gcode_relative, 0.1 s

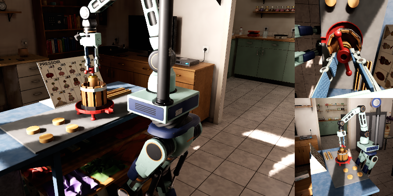R 421 101 1076, -1 0 -100, 95 32 -1, 37. Base. Camera -650 911 1363, 61 -72 -33, -76 -65 1

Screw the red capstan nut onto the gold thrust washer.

G91 G1 X0.0 Y0.0 Z0.0 A0.2 B0.1 C-6.7 S20.0
